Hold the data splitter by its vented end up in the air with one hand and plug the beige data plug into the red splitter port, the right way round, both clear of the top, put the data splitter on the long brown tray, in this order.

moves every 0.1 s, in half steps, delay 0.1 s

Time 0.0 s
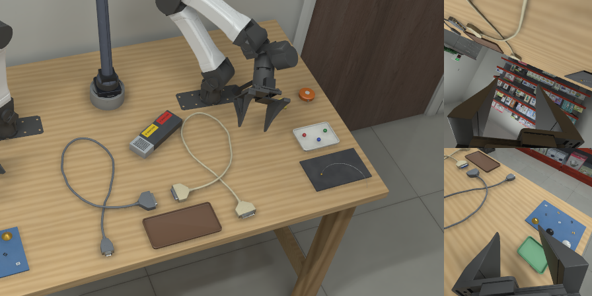C549 R407870524570559460464481409075 L568870586496548412595529512075

hold
R510502499504496501500 L503498497504498504500
R524506498511490503500 L506494491513498510500
R548504494511478508500 L511484483521496515500
R573500488504468518500 L518472470531496517500
R596500497502458524500 L522468457537496514500
R617510515504454527500 L522476449544494510500
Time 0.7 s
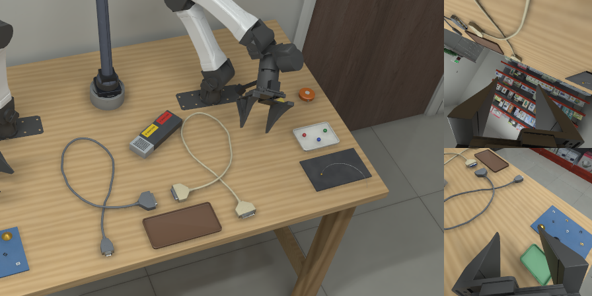C549 R418870525574562474480483404075 L570867581491555417593534512075

R630510531502452530500 L517492443550492507500
R636502533496452533500 L514504441554490505500
R632504538494454534500 L511516441557488505500
R627516542497456534500 L510522442558484504500
R622522548497458534500 L505530443559482503500
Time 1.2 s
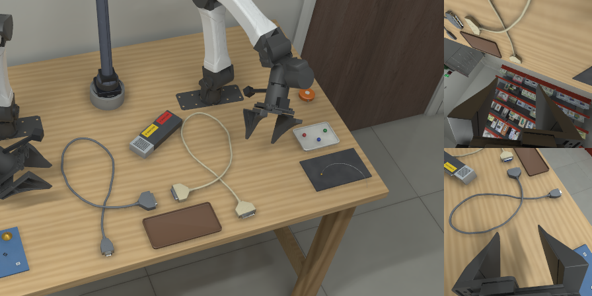C549 R445872536569572503519486403075 L572865567488573433593532519075

R619524556497460534500 L500536443561482501500
R616526565497460534500 L496542445561482501500
R615526569496462533500 L494548446561484498500
R613526576493464533500 L491552452559484497500
R613526582490466530500 L489554455557484494500
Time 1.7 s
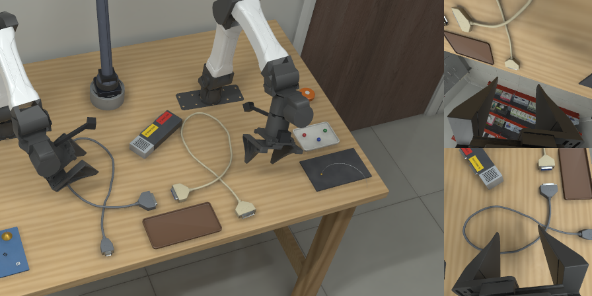C549 R468875553552582523552492415075 L571871552490590457592525531075

R608528587490466530500 L484554459557484491500
R598534592490466533500 L481556462557484491500
R589538589490468533500 L481556465555484490500
R582540585487470533500 L482556473555484490500
R565540576487474530500 L482554487551484488500
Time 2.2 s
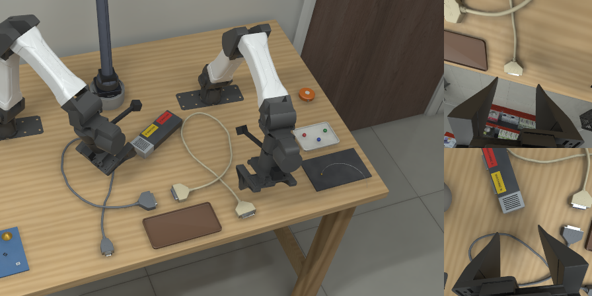C549 R487879573532590531574497433075 L568880539495598481591512540075

R548538562487480527500 L482548501547486490500
R536534541486486520500 L484540513540488491500
R530528521487492513500 L489532517531490491500
R524522504489498506500
R518516496 L499516516517494494500
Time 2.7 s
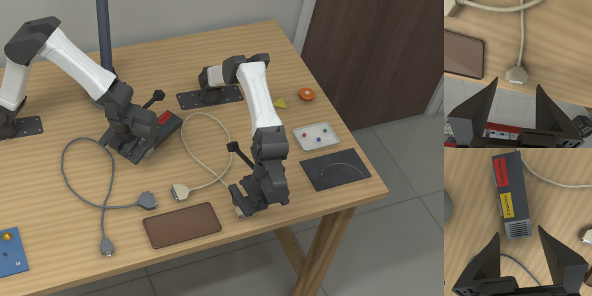C549 R495884583521593529582500442075 L565886538499600498589502546075

hold
hold
R513510493 L501510504507496496500
R507522493503504500500 L507510499501494496500
R501536493510508501500 L513516496494492494500
R500548494514510503500 L514546497497490494500
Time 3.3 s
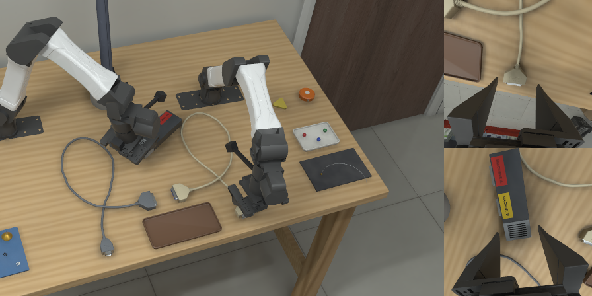C549 R496885582521594528581499441075 L565886538500600500588500548075

R496560501517510503500 L511578503503490497500
R496562510516506504500 L510580499501492496500
R501556518 L511570491
R507544518 L511562491
R509534517 L510554493
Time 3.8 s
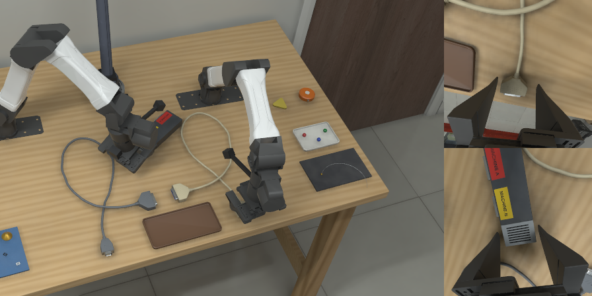C549 R494893583520593532579504439075 L565895540500600500587500550075

R507526513 L510544496
hold
R504518513506500500500
R501518513506500500460 L508530503506496497460
R499518513507500501460 L508530503506496497460
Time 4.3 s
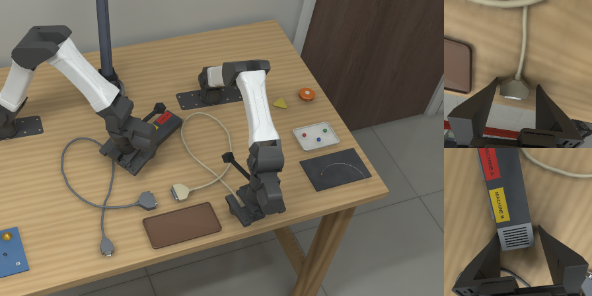C549 R496894583522592532579503439069 L566897539500600499587500550075

R497518514506500503460 L508530503506496497460
R497516514506500503490 L510530504504496496460
R497518514506500503490 L510530504504496496490
R497518514506500503490 L510530504504496496490
L510530504506496494490
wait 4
R507478501501498493500 L514496517501500501500
R520440491497494480500 L521466527496506504500
R532408487491486463500 L531444525484514504500
R544382484486474446500 L538426518472522506500
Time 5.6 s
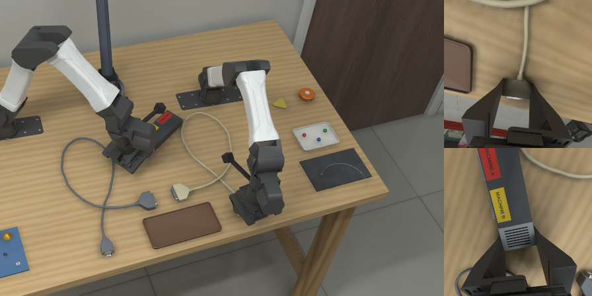C549 R496894582522592532579502439056 L566897540499600499587501550052

R542372486481466436500 L530412498456532504500
R538376481479460431500 L514406480443542506500
R535384479476456428500 L493416470439552504500
R532390479473454428500 L477428466438558506500
R531394480473452428500 L466440463436562504500
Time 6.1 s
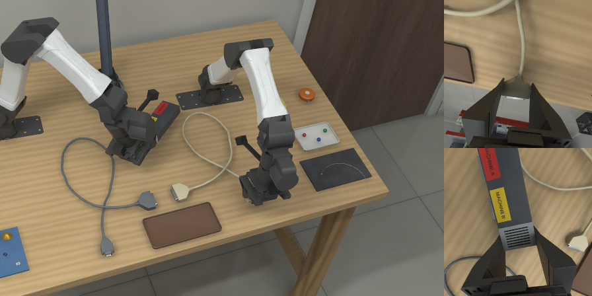C549 R498881579538588527586477454056 L570885543495598481593511534052

R531394483471454429500 L459446459436566502500
R534386483470454428500 L455446458435566500500
R538378481470456428500 L453446456432566497500
R534374483471458429500 L449446455431568496500
R530372484473462431500 L445448456429568495500
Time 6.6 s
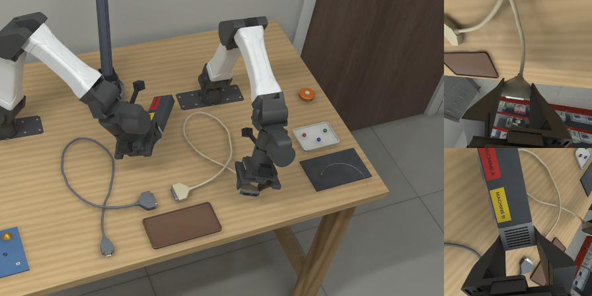C549 R501871575557579524582447479056 L563880541483589458598518499052

R528372486473464431500 L445450459431568493500
R525370489473464434500 L445452462429566492500
R524374490474466435500 L440452466428566490500
R521378490474466438500 L436452471428566488500
R520380491474468441500 L432452475426566486500
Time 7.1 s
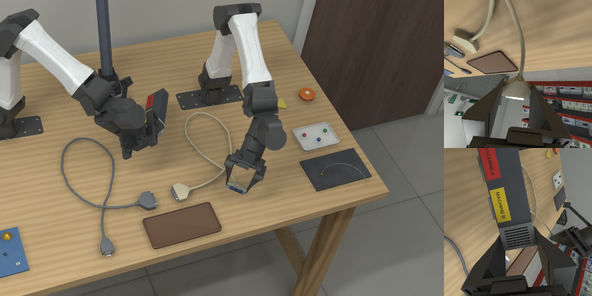C549 R502861572570567525569428500056 L555877539468574441592510462052

R517380491474468441500 L429450478426566486500
R514378491473468439500 L426450483424564486500
R510378493473468439500 L426448489424564486500
R507380493470468439500 L422448496424564486500
R507380493470468439500 L421446503422564485500
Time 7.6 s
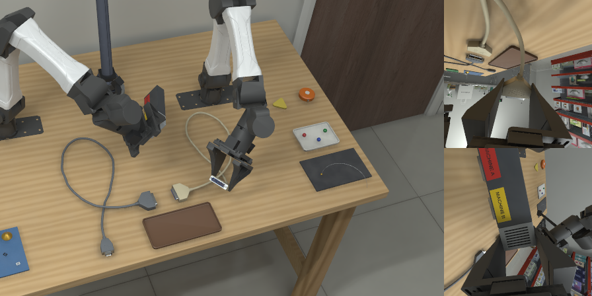C549 R503853569578556528553417517056 L544876540451557434575490435052

R507378493469466438500 L418444512422562485500
R504378493466466435500 L415444520422562485500
R503378494464464434500 L412444529421562486500
R500380494460462432500 L410444534421562486500
R503390494460460432500 L407446543421560489500
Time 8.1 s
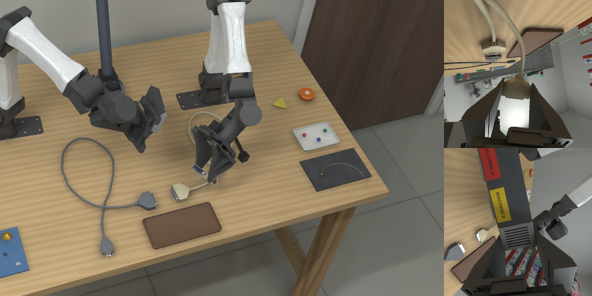C549 R503845567584542533530412535056 L531873545433539436551462423052

R504398490459458434500 L405446550421560489500
R501402490456456431500 L407444557422558490500
R499406490456454431500 L413440563425556490500
R496412493456454431500 L420440564429550492500
R494422494459456437500 L430444563436546493500
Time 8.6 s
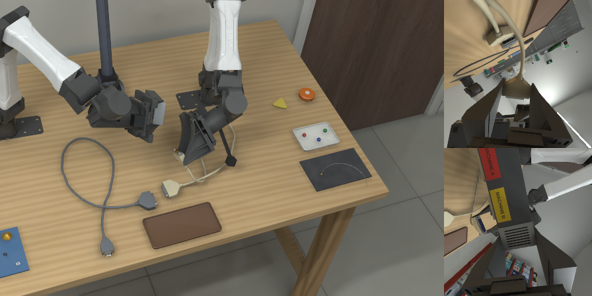C549 R503835565587525543497417556056 L517869556417523448526435429052

R496432496463460444500 L441452557445538496500
R496442496467464451500 L451460550455532497500
R496450496474470458500 L461472545467524499500
R494458497479476465500 L468480538480520500500
L479486527489512500500
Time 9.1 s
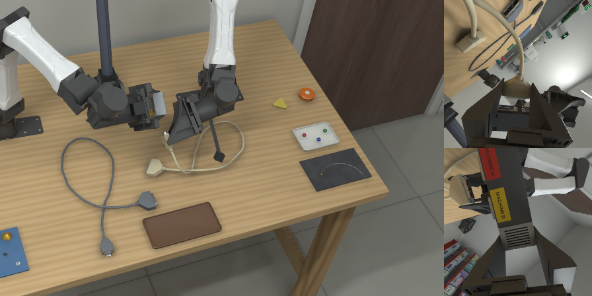C549 R503828564583513554468431565056 L509865564410515459514421440052

L489492517494504500500
hold
hold
hold
hold
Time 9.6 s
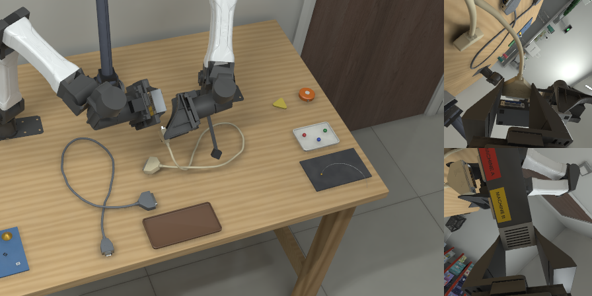C549 R502827565581511557462435566056 L507864566409514461513420442052

R497476503493490487500 L490490507494504500500
R490478510 L486480506490506499500
R490478513493488487500 L482476510489508500500
R490478513493488487500 L480474511487510499500
R489478511493488487500 L482476510
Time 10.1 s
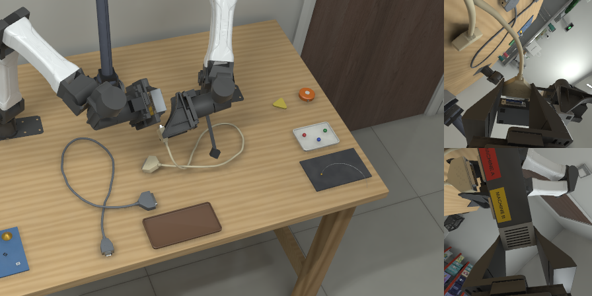C549 R502827565581510558460437567056 L506863567408513462512419443052

R490478510493488487500 L482478510489508500500
hold
hold
hold
hold
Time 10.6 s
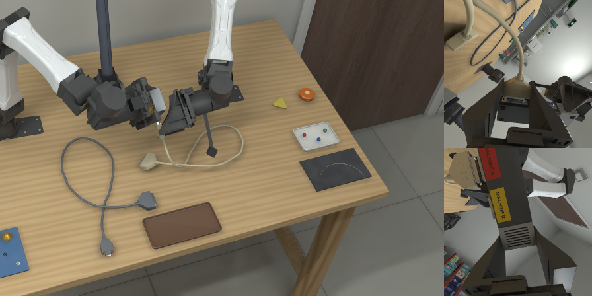C549 R501827565580510559457440567056 L504862568408513464510418444052

hold
R494480506499494493500 L493482504
R496480504499496496500 L489480506489504500500
hold
L489480506
L492484506492504500500
hold
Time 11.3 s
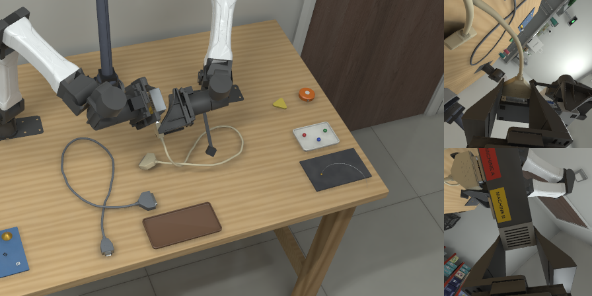C549 R501827565580510560457440567056 L504862568407513465510417445052

L493484504
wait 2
R515488467482514487500 L482474516487514504500
R535498431465530482500 L469462528483526506500
R549506388446546475500 L456448547476540510500
R562512341429562469500 L445430567468554513500
R568524272405588468500 L434402581446566512500
R572536211387610469500 L425374592425576510500
R571540201385614471500 L423366595418576509500
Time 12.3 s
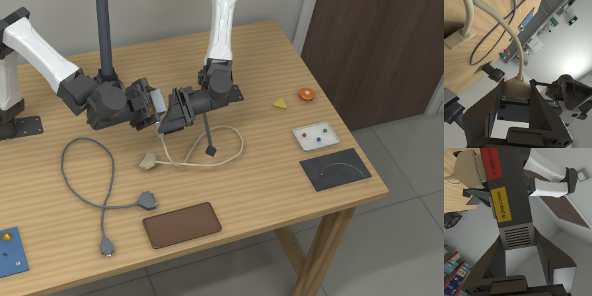C549 R503828563582512556460441571056 L503861568407512466509416446052

R570544208388610474500 L423362595419576510500
R565542215391606474500 L420364601425578510500
R564534223390602472500 L418372605434580513500
R565506230378598458500 L423402609463580517500
R568476241368592445500 L425434615497576523500
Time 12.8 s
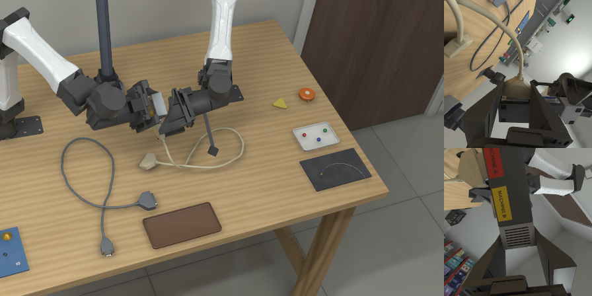C549 R504829561585513551464443574056 L504860567408512463508413452052

R568458266370580438500 L430458619520574525500
R567448293374570434500 L433476622537570528500
R567446299375568433500 L434478620535570530500
R567446299
L433472619523572528500
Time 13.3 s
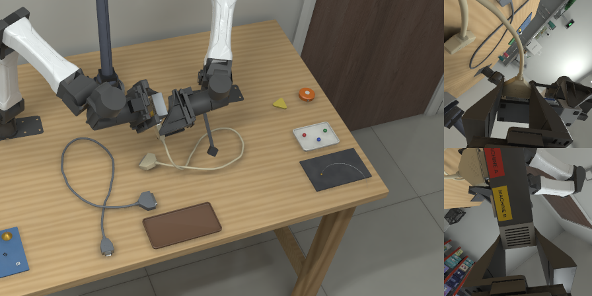C549 R504829561584513552462445575056 L504862568408513463511418444052

R566450289381574438500 L431458615507574527500
R567472251378590447500 L425426609476578521500
R567498214377604457500 L420390606442582516500
R564516211385606465500 L418372602422584513500
R563528218394606471500 L418360602411584510500
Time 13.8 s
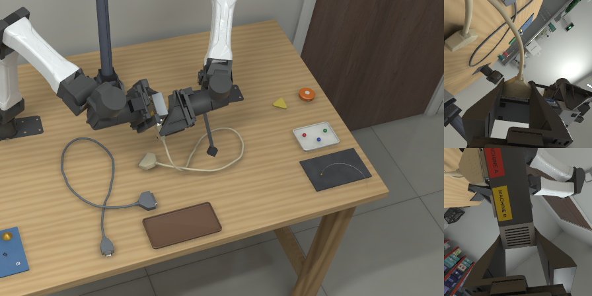C549 R504829561585513552462446575056 L504862568408513463511418443052

R560530221395604472500 L418360602414584510500
R561528220394604471500 L418366605421584512500
R564510211382606462500 L417384609439584513500
R567492206371606454500 L417404612459582516500
R570476225373598450500 L418424613476580518500
R568466255380586445500 L423438612490576521500
R559476305404570455500 L428440601487572518500
R546486360432550466500 L438442585483562517500
R531486412457530475500 L452452562484548513500
R515484453476514482500 L465462541487534510500
R513484462480512483500 L468466535489530509500
R514484460
R515486459477514483500
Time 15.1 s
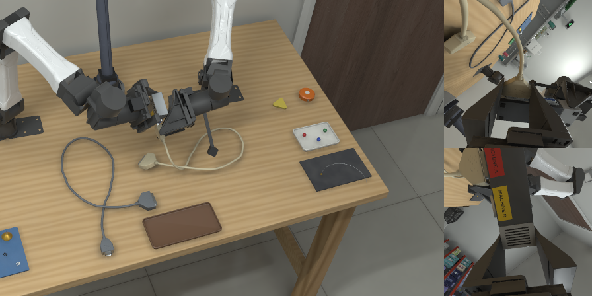C549 R503829562583512554461444573056 L504862567408513463510417445052

R515486456
hold
R511484463482512485500 L472468531489526509500
R492474503499494493500 L487482513493512504500
R469462545520476503500 L507500493499496499500
R449450577537462511500 L524514479503484494500
R435442596548454520500 L538526467506472491500
R432442596548452520500 L538530464507472490500
R438446585542456517500 L534526469506474491500
R459460552524472507500 L515510484501488496500
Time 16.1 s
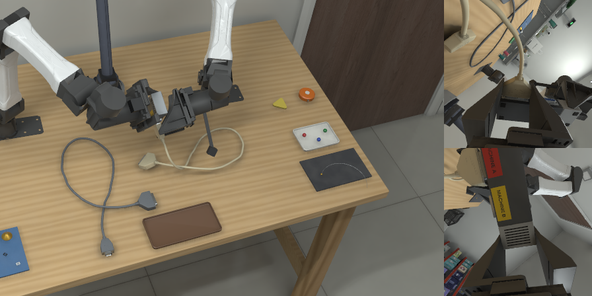C549 R503828563582511556460442571056 L504862567408513463510417445052

R480472520507486499500 L496494499497502500500
R486474511504490496500 L492490503496506501500
R486474511503490494500
R484472513
hold
L496492499496502501518
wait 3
L497494500
L499492501
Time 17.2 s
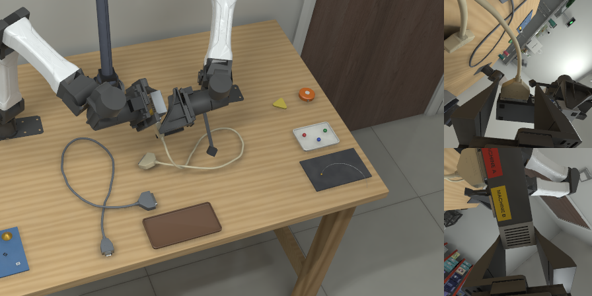C549 R502828564581511557458442570056 L504862567408513463510417446070

L503490503497502500500
L511486508
L523482514
L537478522
R492476509503494497500 L547480527499504501500
R499480496504500501500 L545496520513500501500
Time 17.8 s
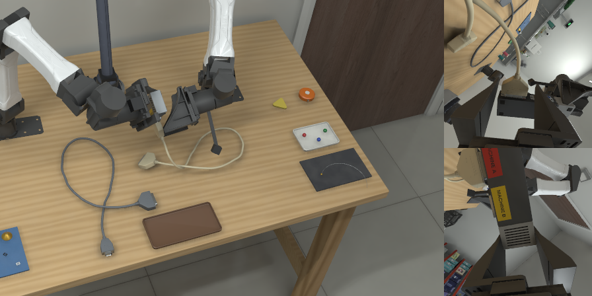C549 R502828564581511557458442570056 L510861568409514460511416446070

R507486482507510507500 L541516513527494501500
R513490470517516517500 L538518510538484504500
R520494457527524527500 L541512507544476507500
R525498449537530537500 L548506503545466508500
R528502446545534545500 L554498497544458507500
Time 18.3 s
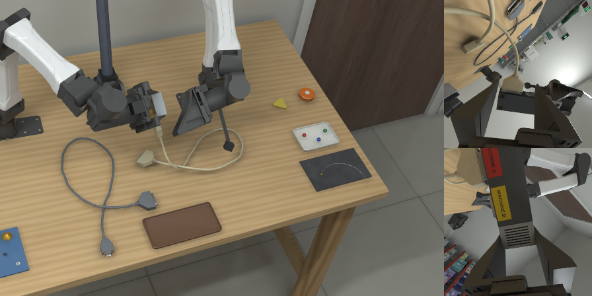C549 R503828562583513554466435568056 L517862569412518456516425436070

R527506448550536549500 L557490491540454506500
R527506450554538554500 L558490487540454506500
R524506450557540554500 L559490486540452506500
R521508450558540555500 L559490486538452507500
R520510452560542554500 L558490487537452508500
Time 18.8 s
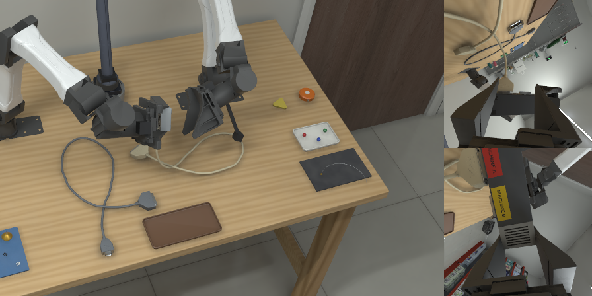C549 R508832553587525541501414550056 L526861567424526441536441428070

R518514450560544554500 L557490488535452510500
R517516452560544554500 L555490490535452510500
R517516452561546552500 L555490490533452510500
R518516450561548552500 L554496491535452510500
R517516452561548552500 L554504491537452511500
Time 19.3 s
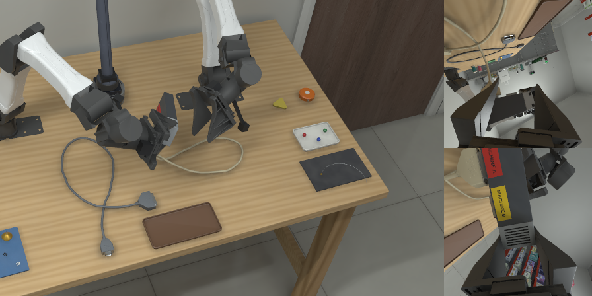C549 R512836545586540531535409521056 L533860565437534430555455429070

R515518450560550551500 L552506493537452511500
R511520452558550549500 L554504494537454511500
R508524452558552549500 L555504496537454511500
R507526453558554549500 L557500494534452511500
R507528453555554549500 L555498496533452510500
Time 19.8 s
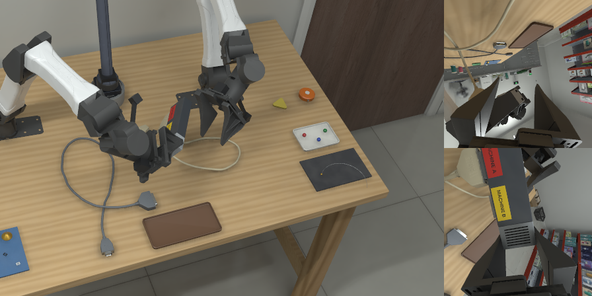C549 R514842538580556522559421485056 L541859563452543424572470437070

R505532455554556548500 L555500498533452510500
R501534453553556546500 L557498500533450510500
R497540452553558546500 L559496500534448508500
R493546451550558546500 L558496501534446508500
R493552451550560546500 L555496501535442510500
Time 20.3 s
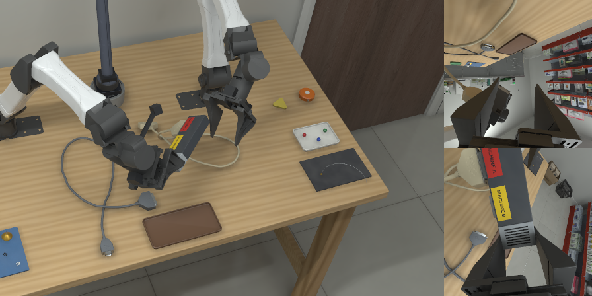C549 R515850530568572516568447450056 L548858562468552421586481453070

R488558452547560546500 L557496505537438511500
R486564452544558544500 L558498507538432513500
R483566452541556541500 L561498510540426514500
R481564451537552537500 L561500512540422514500
R483562452533548532500 L558502515540420514500
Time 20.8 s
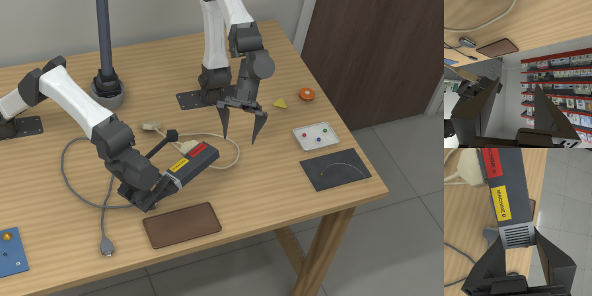C549 R512863523551585516560478423056 L558856560491565424598493483070

R489558455528542528500 L552502515540422514500
R493554459526536523500 L547504518538426513500
R498552462520530517500 L540504520534432511500
R508546460514524508500 L530506521530442507500
R518536459508518500500 L520508523525454506500
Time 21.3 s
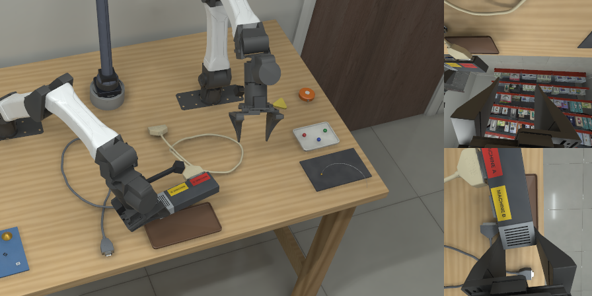C549 R510876517539590518546497411056 L566855561513577437598500520070

R522522463503514494500 L513508518
R524508470 L509506514514478503500
R521496476499508490500
hold
hold
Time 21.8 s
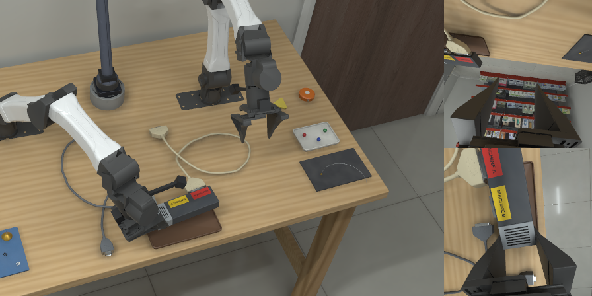C549 R510881515537591518542501409056 L567856563518581445595500532070

hold
hold
R520494491500504494500
R518504501503502497500
R520520503503502500500
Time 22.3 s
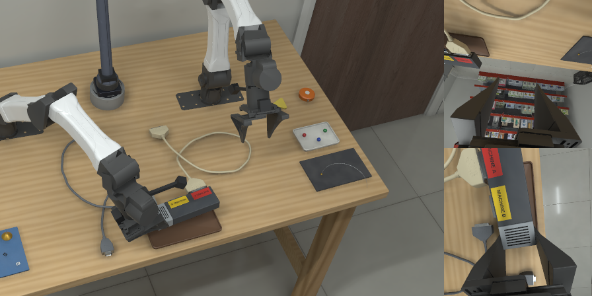C549 R511881515537591518542501409056 L567856563519581445595500532070

R517536503503502503500
R514542500503502503500
R514546500
R517544500501502499500
R517544503
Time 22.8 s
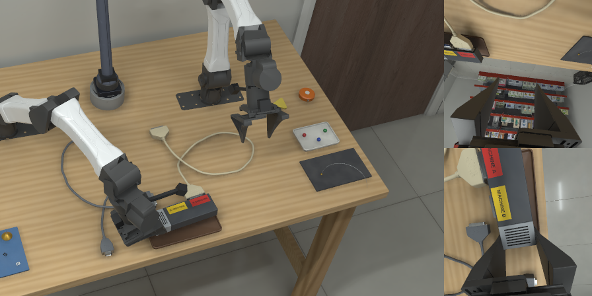C549 R510887514533592518542503409056 L567856563519581445595500532070

R518544504
R518542504
R520534503501500496500
R520528503
hold
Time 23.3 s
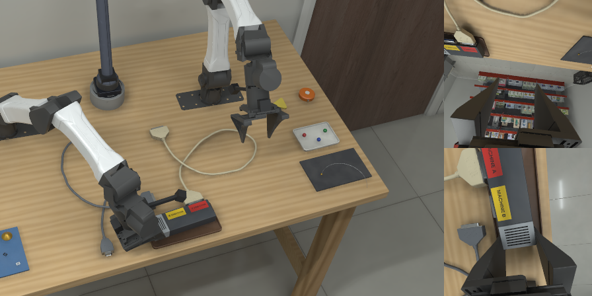C549 R510893514533593518541504409056 L567856563519581445595500532070

hold
hold
hold
R517518508
R518524510
R518526510
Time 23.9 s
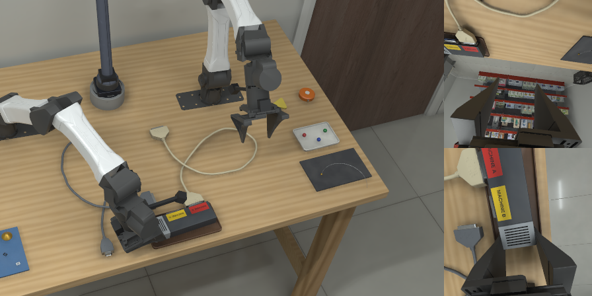C549 R510894514533593518541503409056 L567856563519581445595500532070

R520526511
hold
hold
R518526510503500494516
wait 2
R514520511
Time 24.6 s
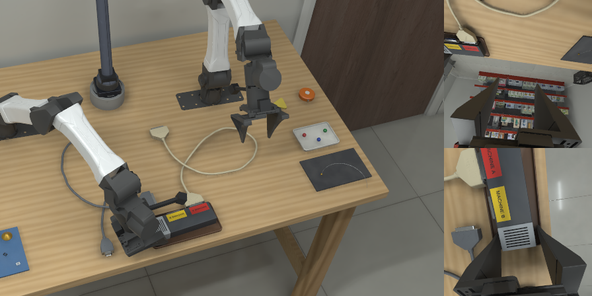C549 R511894514534592518541503409072 L567856563519581445595500532070

R511516511
R496498513504498501500
R479474513506496503500
R469452517
R459430521
R452402528
R448376527
R442362527
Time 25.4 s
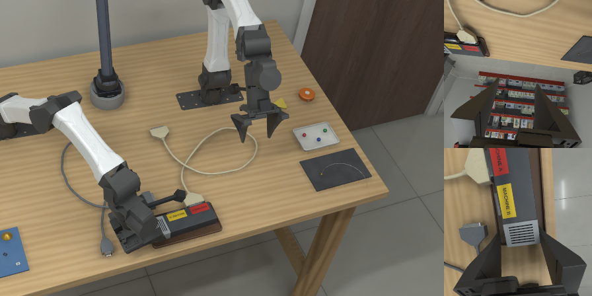C549 R508892516532593520542506409072 L567856563519581445595500532070

R439362530
R442382533
R448410533
R459440530
hold
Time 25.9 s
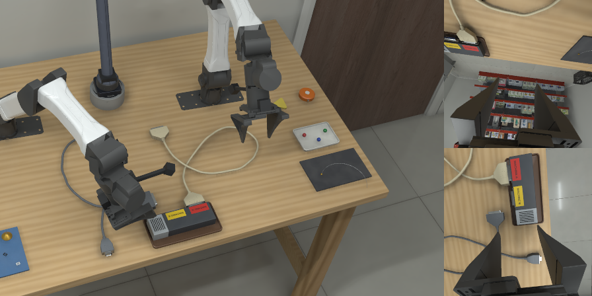C549 R500871518533592518542503409072 L567856563519581445595500532070

R480472517506500500500
hold
hold
hold
hold
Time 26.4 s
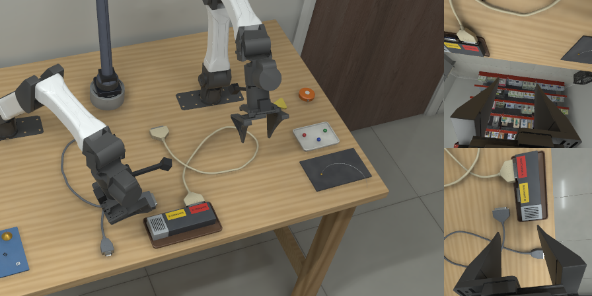C549 R498870520532593520542506409072 L567856563519581445595500532070

hold
hold
hold
hold
hold
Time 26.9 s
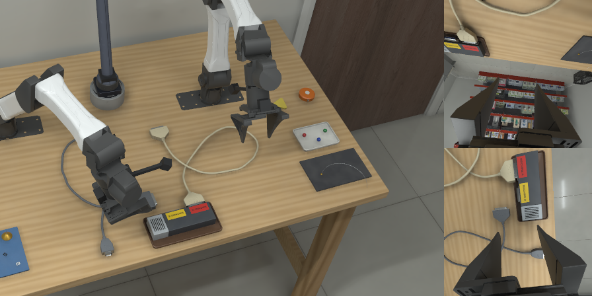C549 R498870520532593520542506409072 L567856563519581445595500532070

hold
hold
hold
hold
hold
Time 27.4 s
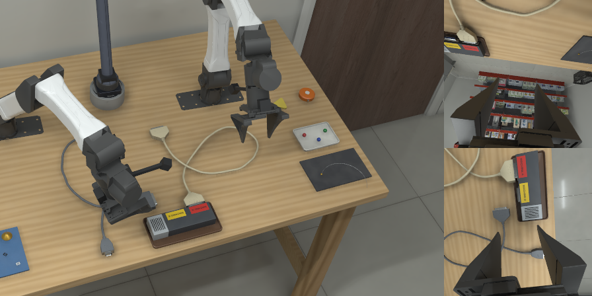C549 R498870520532593520542506409072 L567856563519581445595500532070

done
